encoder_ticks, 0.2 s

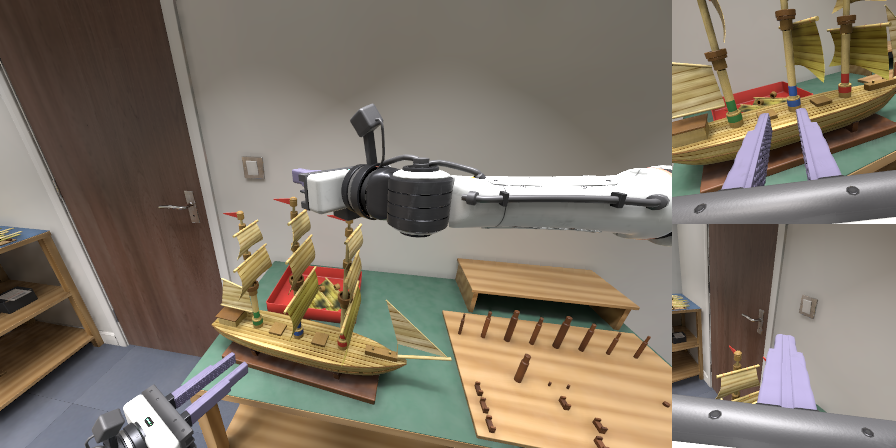R joints 114 38 -100 111 24 -44 -92, 627 -17 517, 88 46 -9, 46 -89 0, 0. L joints 9 46 -34 101 -35 11 76, 549 137 147, 74 -67 -9, -67 -74 0, 30. Torso joints 389. Base. Camera 162 -13 624, 91 -14 -40, -15 -99 0
3344,2476,910,3316,2322,1544,1003,0,2150,2567,1658,3197,1655,2171,2914,30,389,0,0,2048

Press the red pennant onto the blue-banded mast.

3371,2525,914,3389,2347,1518,997,0,2150,2565,1659,3195,1655,2173,2913,30,390,0,0,2048
